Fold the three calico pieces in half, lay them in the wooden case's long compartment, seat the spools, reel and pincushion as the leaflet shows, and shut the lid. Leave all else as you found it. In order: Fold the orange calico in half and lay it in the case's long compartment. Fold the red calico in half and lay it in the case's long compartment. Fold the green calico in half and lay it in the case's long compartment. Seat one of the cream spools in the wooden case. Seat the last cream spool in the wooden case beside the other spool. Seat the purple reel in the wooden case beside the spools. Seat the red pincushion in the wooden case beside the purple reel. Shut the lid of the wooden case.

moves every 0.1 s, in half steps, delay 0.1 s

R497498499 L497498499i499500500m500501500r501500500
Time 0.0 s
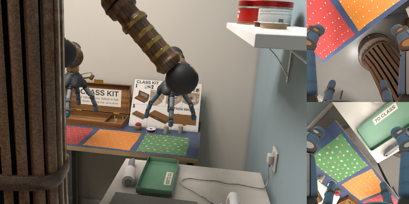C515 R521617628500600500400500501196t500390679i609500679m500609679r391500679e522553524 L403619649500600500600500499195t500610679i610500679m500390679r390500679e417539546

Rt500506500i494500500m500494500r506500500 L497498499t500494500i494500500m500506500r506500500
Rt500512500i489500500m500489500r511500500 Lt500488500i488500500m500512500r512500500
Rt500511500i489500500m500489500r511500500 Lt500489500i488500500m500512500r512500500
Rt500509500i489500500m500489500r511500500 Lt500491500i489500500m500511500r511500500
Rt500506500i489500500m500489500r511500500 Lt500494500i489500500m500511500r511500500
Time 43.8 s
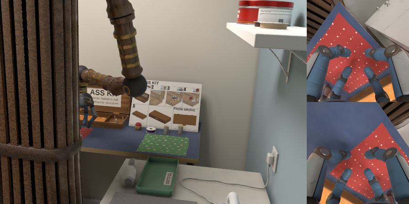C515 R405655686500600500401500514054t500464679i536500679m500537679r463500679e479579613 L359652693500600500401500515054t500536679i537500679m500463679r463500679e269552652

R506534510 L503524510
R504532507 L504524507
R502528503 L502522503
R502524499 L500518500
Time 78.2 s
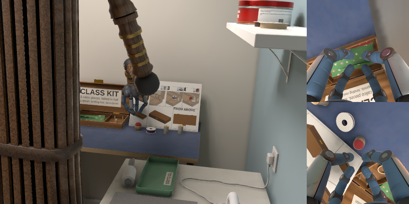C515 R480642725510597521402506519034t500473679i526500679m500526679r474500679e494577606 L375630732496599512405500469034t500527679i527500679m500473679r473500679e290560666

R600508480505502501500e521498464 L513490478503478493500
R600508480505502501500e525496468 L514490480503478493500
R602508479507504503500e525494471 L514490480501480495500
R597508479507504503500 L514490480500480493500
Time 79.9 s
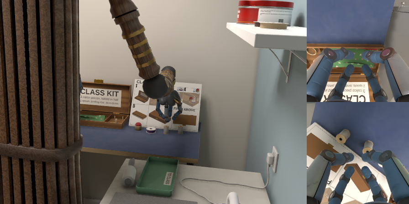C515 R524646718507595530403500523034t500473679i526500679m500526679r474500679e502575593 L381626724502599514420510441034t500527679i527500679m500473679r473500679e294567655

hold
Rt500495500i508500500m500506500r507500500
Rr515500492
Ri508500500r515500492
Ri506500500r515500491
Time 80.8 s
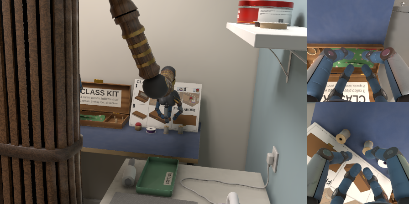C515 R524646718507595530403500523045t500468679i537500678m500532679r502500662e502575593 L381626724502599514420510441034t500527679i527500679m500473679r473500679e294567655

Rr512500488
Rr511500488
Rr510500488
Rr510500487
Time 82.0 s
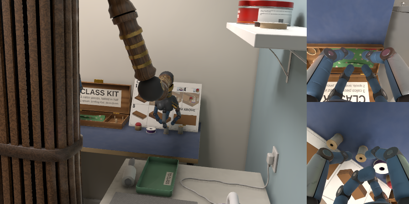C515 R521655714507595530403500523045t500468679i537500678m500532679r527500624e496578591 L380626724502599514420510441034t500527679i527500679m500473679r473500679e294567655

R497522495r500500494
R498514497r500500494
R499508498r499500495
R499502498r499500495
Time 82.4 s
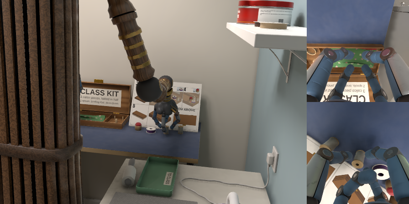C515 R521659714507595530403500523045t500468679i537500678m500532679r527500616e495578591 L381626724502599514420510441034t500527679i527500679m500473679r473500679e294567655

hold
hold
R499492498
R501482497
R501470497
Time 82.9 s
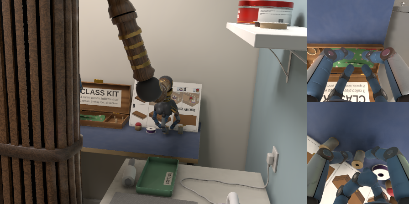C515 R521658714507595530403500523045t500468679i537500678m500532679r526500613e496578591 L381626724502599514420510441034t500527679i527500679m500473679r473500679e294567655

R498462497
R498458497
R499460498
R500470500
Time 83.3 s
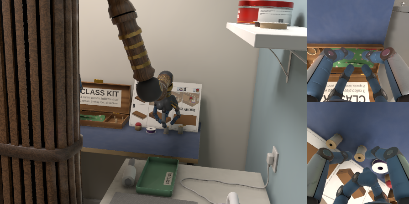C515 R521650713507595530403500523045t500468679i537500678m500532679r526500613e496578590 L380626724502599514420510441034t500527679i527500679m500473679r473500679e294567655

R501480497
hold
R499496498
R499498498
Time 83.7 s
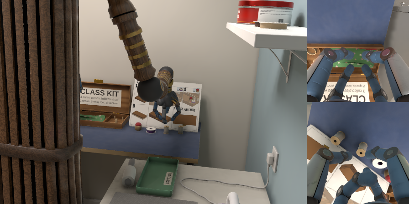C515 R521646714507595530403500523045t500468679i537500678m500532679r526500613e497578590 L381626724502599514420510441034t500527679i527500679m500473679r473500679e294567655

hold
R499500498
R499508498
R501518497
R499528498
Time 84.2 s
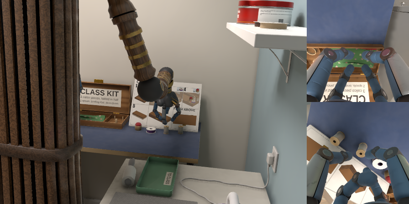C515 R521648713507595530403500523045t500468679i537500678m500532679r526500613e497578590 L380626724502599514420510441034t500527679i527500679m500473679r473500679e294567655

R499538498
R498540497
R498534497
R499524498
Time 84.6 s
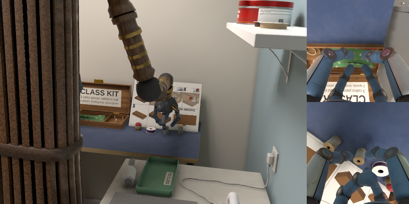C515 R521657713507595530403500523045t500468679i537500678m500532679r526500613e495578591 L381626724502599514420510441034t500527679i527500679m500473679r473500679e294567655

R501512497
R501504497
hold
hold
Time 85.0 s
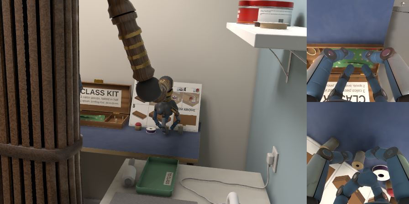C515 R521659713507595530403500523045t500468679i537500678m500532679r526500613e495578591 L381626724502599514420510441034t500527679i527500679m500473679r473500679e294567655

Rt500511500m500493500
hold
Rt500510500m500493500
Rm500492500
hold
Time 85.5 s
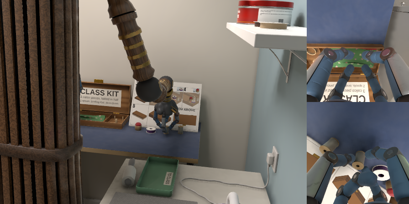C515 R521659713507595530403500523027t500479679i537500678m500526679r526500613e495578591 L381626724502599514420510441034t500527679i527500679m500473679r473500679e294567655

Rt500502500m500492499
Rt500503499m500490497
Rt500505497m500488496
Rt500507496m500487494
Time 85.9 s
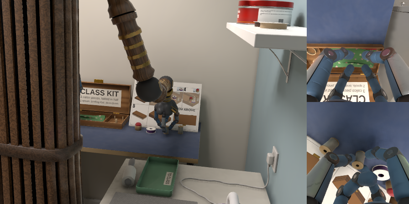C515 R521659713507595530403500523024t500478680i537500678m500521680r526500613e495578591 L380626724502599514420510441034t500527679i527500679m500473679r473500679e294567655

Rt500510494m500487493
Rt500512493m500490494
hold
R499496498
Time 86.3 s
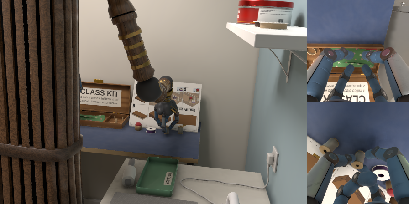C515 R521659713507595530403500523023t500480679i537500678m500522680r526500613e495578591 L381626724502599514420510441034t500527679i527500679m500473679r473500679e294567655

R499488498
R498478497
R496464498
R490452499
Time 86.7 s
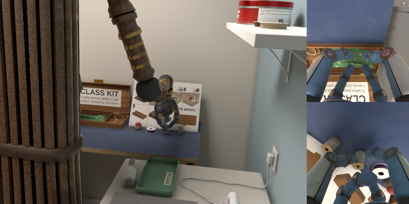C515 R521656713507595530403500523023t500481678i537500678m499523681r526500613e495578590 L381626724502599514420510441034t500527679i527500679m500473679r473500679e294567655

R475452501e505498501
R456456505
R432470508
R413484510
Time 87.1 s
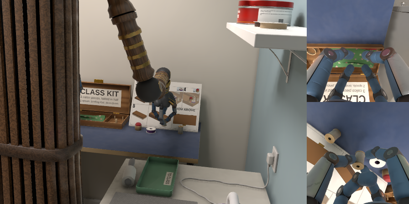C515 R514646715507595530403500523023t500481678i537500678m499523681r526500613e493579590 L381626724502599514420510441034t500527679i527500679m500473679r473500679e294567655

R402490512
R396494513
R395496512
R398496512
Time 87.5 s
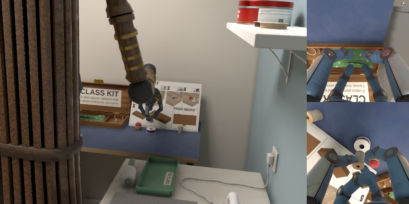C515 R492644718507595530403500523023t500481678i537500678m499523681r526500613e483582593 L380626724502599514420510441034t500527679i527500679m500473679r473500679e294567655

R400496516
R406498519
R425500522e507496535
R445498526e540486544 L501498497
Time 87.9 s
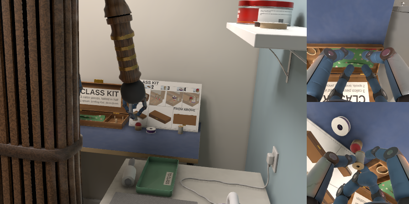C515 R470644722507595530403500523023t500481678i537500678m499523681r526500613e479582599 L380626724502599514420510441034t500527679i527500679m500473679r473500679e294568655

R456496528e554478551
R457498533e558472561
R456500540e557464575
R457500549501498502500e551458588
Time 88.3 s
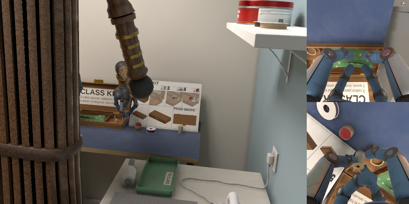C515 R459644729508595530403501523023t500481678i537500678m499523681r526500613e491576613 L381626724502599514420510441034t500527679i527500679m500473679r473500679e294568655

R456498555e540452597
R451498562e516454600
R450498568e489460595
R453500570
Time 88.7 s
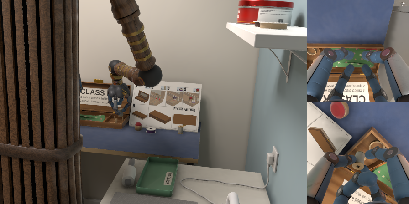C515 R449644743508595530403501523023t500481678i537500678m499523681r526500613e494567634 L380626724502599514420510441034t500527679i527500679m500473679r473500679e294568655

R461502570
R474506562
R487510552
R497512537
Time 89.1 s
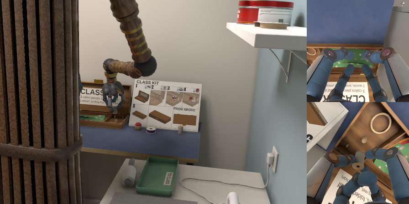C515 R440646758507595529403501523023t500481678i537500678m499523681r526500613e487559650 L380626724502599514420510441034t500527679i527500679m500473679r473500679e294568655

R502514522
R504510511
R504506502
R503504498
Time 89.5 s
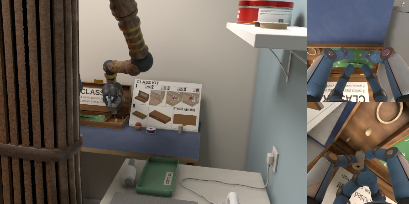C515 R440649763507595530403500522023t500481678i537500678m499523681r526500613e484558653 L380626724502599514420510441034t500527679i527500679m500473679r473500679e294568654

hold
hold
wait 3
R503498498
hold
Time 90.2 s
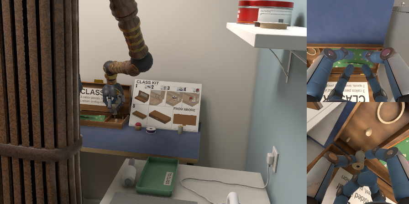C515 R440649763507595530403500522023t500481678i537500678m499523681r526500613e484558653 L380626724502599514420510441034t500527679i527500679m500473679r473500679e294568654

R502498496
hold
hold
R503498498500500504500
R505500497502502508500
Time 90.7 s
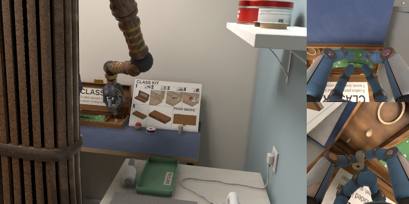C515 R440649763507595530403500522023t500481678i537500678m499523681r526500613e485558652 L380626724502599514420510441034t500527679i527500679m500473679r473500679e294568654

R505504497502502511500
R504508495502500511500
R505512497501500509500
R502516496
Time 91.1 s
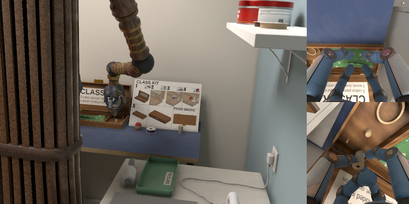C515 R441651763500595531403492523023t500481678i537500678m499523681r526500613e486560650 L380626724502599514420510441034t500527679i527500679m500473679r473500679e294568654

R501520497501500502500
R501522497
R501518497
R501512497
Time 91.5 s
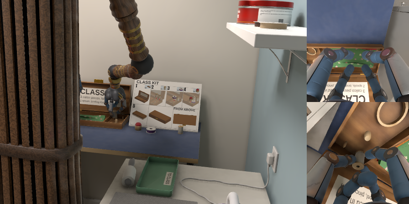C515 R441656763498595531403491523023t500481678i537500678m499523681r526500613e485560650 L380626724502599514420510441034t500527679i527500679m500473679r473500679e294568654

hold
hold
hold
Rt500490498m500507500
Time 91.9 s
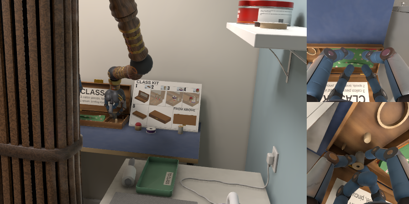C515 R441657763498595531403491523023t500481678i537500678m499523681r526500613e484560650 L380626724502599514420510441034t500527679i527500679m500473679r473500679e294568654

hold
Rt500490498m500507500
Rt500492501m500508500
Rt500496503m500504499
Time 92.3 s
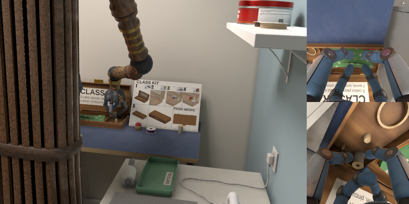C515 R441657763499595531403491523044t500468676i537500678m499531680r526500613e484560650 L380626724502599514420510441034t500527679i527500679m500473679r473500679e294568654

hold
hold
hold
hold
R501492497
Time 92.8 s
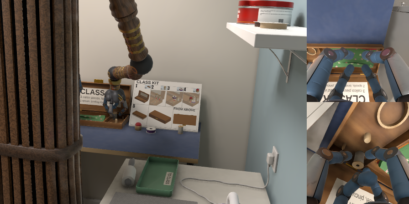C515 R441657763499595531403491523046t500467679i537500678m499532679r526500613e484560650 L380626724502599514420510441034t500527679i527500679m500473679r473500679e294568654

R501482495
R501474483500502500500
R502470468500504500500e520508479
R505468446499508498500
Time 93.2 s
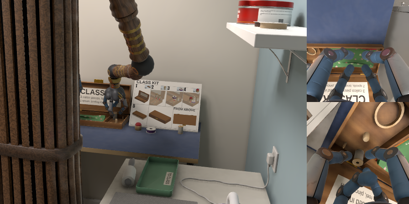C515 R441652760499595531404491525046t500467679i537500678m499532679r526500613e487562646 L380626724502599513420510441034t500527679i527500679m500473679r473500679e294568654

R507468426499512498500
R510476412499514498500
R517482408498514497500
R537486422498516497500
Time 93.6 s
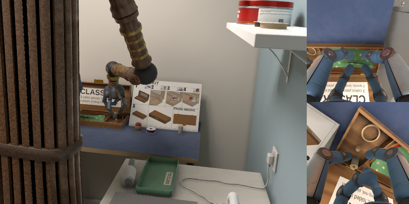C515 R444646742503595531406492534046t500467679i537500678m499533679r526500613e490571628 L380626724502599514420510441034t500527679i527500679m500473679r473500679e294568654

R557492440498516497500e508522435
R577498458496514498500
R596500473496514498500
R604500479498514497500
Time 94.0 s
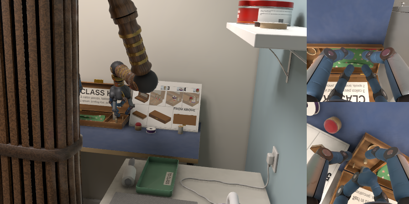C515 R460645732508595529411494545046t500467679i537500678m499533679r526500613e492576614 L380626724502599514420510441034t500527679i527500679m500473679r473500679e294567655

R605502481498514497500
R606502483499514498500e527496479
R606500483499514498500
R606500483498514497500
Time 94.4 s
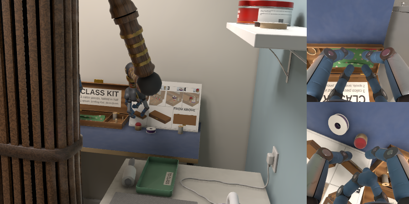C515 R484645729512595528416495554046t500467679i537500678m499533679r526500613e497576607 L380626724502599514420510441034t500527679i527500679m500473679r473500679e294568655

R605500484498514497500
R605500484498514497500
R605500484499514498500
R605500484499514498500e534486494
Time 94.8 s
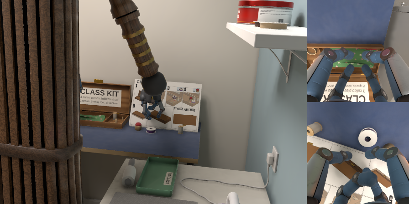C515 R507646725516595525422497562046t500467679i537500678m499533679r526500613e501574603 L380626724502599514420510441034t500527679i527500679m500473679r473500679e294568655

R605498484500514496500e536484497
R604498482500514496500e534484498
R602500483499514498500
R591498485499512498500
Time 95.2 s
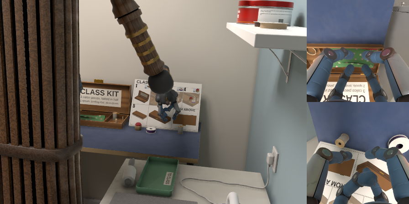C515 R531646722521595522429499571046t500467679i537500678m499533679r526500613e509571602 L381626724502599514420510441034t500527679i527500679m500473679r473500679e294568655

R576498487499510498500
R553498491499508498500
R534498494501504497500
R516498495
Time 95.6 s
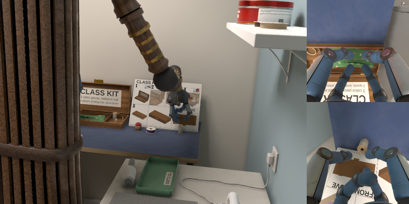C515 R544646720523595521433500574046t500467679i537500678m499533679r526500613e513569603 L381626724502599514420510441034t500527679i527500679m500473679r473500679e294568655

hold
hold
hold
hold
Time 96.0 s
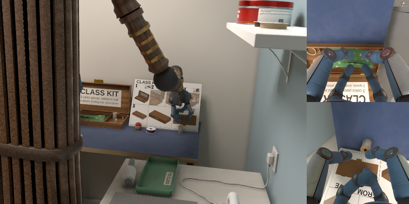C515 R545646720523595521433500574046t500467679i537500678m499533679r526500613e513569602 L381626724502599514420510441034t500527679i527500679m500473679r473500679e294568655

R497498499
R496498500
hold
hold
hold
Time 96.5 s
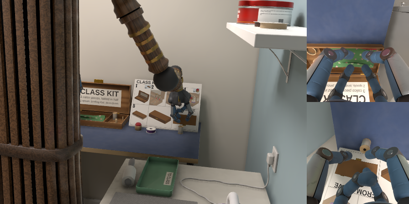C515 R545646720523595521433500574046t500467679i537500678m499533679r526500613e513569603 L381626724502599514420510441034t500527679i527500679m500473679r473500679e294568655

R494504494
R492510491
R491520489
R489526486
R487532487
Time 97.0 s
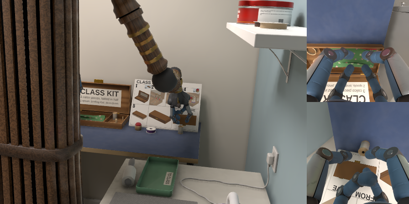C515 R543650719523595521433500574046t500467679i537500678m499533679r526500613e510571601 L381626724502599514420510441034t500527679i527500679m500473679r473500679e294568655

R490534487
R495528491
R497522495e505496509
R499514498
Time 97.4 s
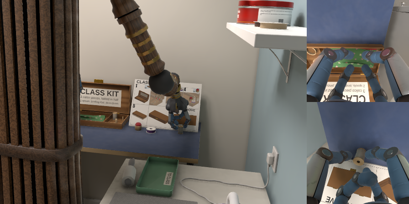C515 R542657717523595521433500574046t500467679i537500678m499533679r526500613e508572601 L381626724502599514420510441034t500527679i527500679m500473679r473500679e294568655

R499506498
R499502498
hold
R499498498
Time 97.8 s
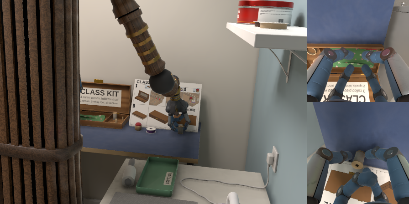C515 R542659717523595521433500574046t500467679i537500678m499533679r526500613e508571601 L381626724502599514420510441034t500527679i527500679m500473679r473500679e294568655

hold
Rt500510501m501493500
hold
Rt500511500m500493500
Rm500492499
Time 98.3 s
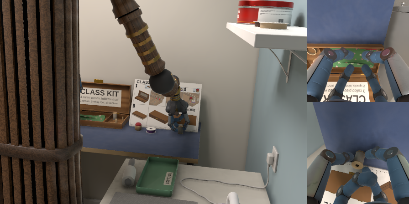C515 R542659717523595521433500574032t500476680i537500678m500527680r526500613e508571601 L381626724502599514420510441034t500527679i527500679m500473679r473500679e294568655

hold
Rm500493499
Rt500503499m500491499
Rt500504498
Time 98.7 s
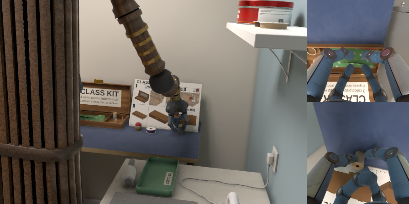C515 R542659717523595521433500574025t500479680i537500678m500523680r526500613e508571601 L381626724502599514420510441034t500527679i527500679m500473679r473500679e294568655

Rt500506496m500489496
Rt500509495m500488494
Rt500510494m501491495
Rt500512493m501493495
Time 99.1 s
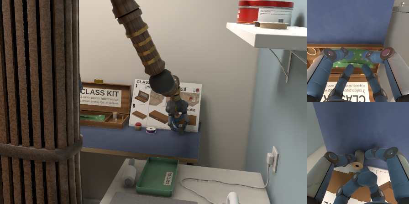C515 R542659717523595521433500574023t500479679i537500678m500521681r526500613e508571601 L381626724502599514420510441034t500527679i527500679m500473679r473500679e294568655

hold
R499496498
R499488498
R499478498
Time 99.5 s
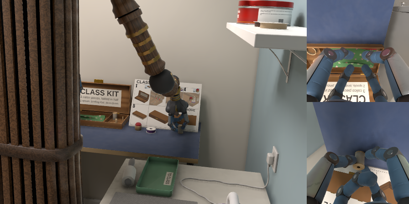C515 R542659717523595521433500574023t500483677i537500678m501525681r526500613e508571601 L381626724502599514420510441034t500527679i527500679m500473679r473500679e294568655

R496464498
R492452498
R477450500
R458456504
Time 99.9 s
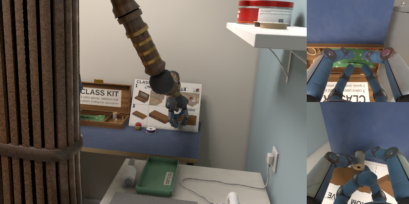C515 R540650717523595521433500574023t500483677i537500678m501525681r526500613e508572599 L381626724502599514420510441034t500527679i527500679m500473679r473500679e294568655

R434470507501502502500
R415484509
R405492508501500502500e470512509
R400496509501500502500e469512511
